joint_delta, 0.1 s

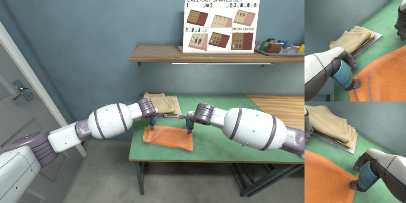R joints 88 55 -78 112 36 -73 75, 718 -241 811, -4 1 -100, 98 -21 -4, 44, tips 21 26 153, 30 90 155, 6 90 155. L joints 85 30 -73 101 34 -76 60, 755 -5 809, -4 1 -100, -99 14 4, 44, tips 21 -25 153, 30 -90 155, 6 -90 155. Torso joints 436. Base. Head 0 37. Camera 224 0 1404, 80 0 -60, 0 -100 0

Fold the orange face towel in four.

R493499499498493504503495t500504500i500496500m500496500 L494499498497493505501496t500497500i500504500m500503500 B500500500
